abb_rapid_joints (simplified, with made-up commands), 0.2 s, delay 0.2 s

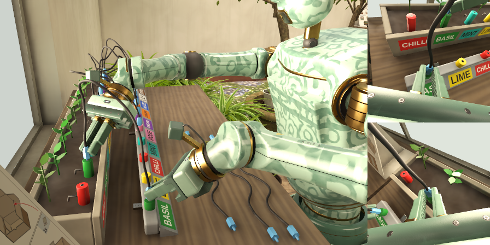R joints 111 -3 -82 53 96 -53 20, 737 145 125, 49 61 -63, 77 -64 -1, 13. L joints 111 74 -94 121 79 -46 40, 610 258 75, 68 -39 -62, -50 -87 0, 13. Torso joints 138. Base. Camera 651 795 437, -17 -91 -37, -98 18 1
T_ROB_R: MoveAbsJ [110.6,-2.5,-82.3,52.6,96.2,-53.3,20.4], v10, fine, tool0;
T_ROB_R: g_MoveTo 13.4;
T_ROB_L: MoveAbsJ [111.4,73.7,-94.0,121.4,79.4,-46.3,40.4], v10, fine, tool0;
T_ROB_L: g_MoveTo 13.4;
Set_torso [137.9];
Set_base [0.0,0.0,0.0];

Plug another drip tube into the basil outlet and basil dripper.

T_ROB_R: MoveAbsJ [109.2,-5.3,-82.1,47.3,98.5,-55.8,16.8], v150, fine, tool0;
T_ROB_R: g_MoveTo 0.3;
T_ROB_L: MoveAbsJ [112.6,71.9,-97.7,119.5,80.1,-46.4,40.1], v80, fine, tool0;
T_ROB_L: g_MoveTo 0.4;
Set_torso [136.1];
Set_base [-0.1,0.1,0.0];
